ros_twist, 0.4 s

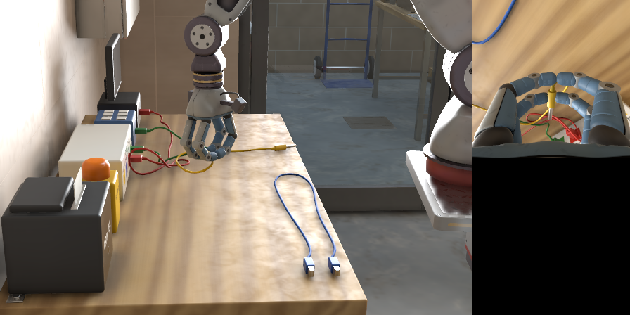R 790 -32 61, -4 2 -100, 59 81 -1, 0, tips 19 0 128, 18 15 128, -18 13 132, -18 -12 131. Base. Camera 635 1332 536, 7 -94 -32, -100 -8 1

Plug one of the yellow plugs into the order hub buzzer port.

twist: {linear: {x: 0.060, y: 0.073, z: -0.023}, angular: {x: -0.01, y: 0.00, z: 1.45}}
gripper: {position: 0.000}
thumb: {thumb_x: 0.000, thumb_y: 0.041, thumb_z: -0.033}
index: {index_x: 0.000, index_y: -0.060, index_z: -0.043}
middle: {middle_x: 0.000, middle_y: -0.054, middle_z: -0.048}
ring: {ring_x: 0.000, ring_y: 0.056, ring_z: -0.049}
cmd_vel: {linear: {x: 0.000, y: 0.000}, angular: {z: 0.000}}
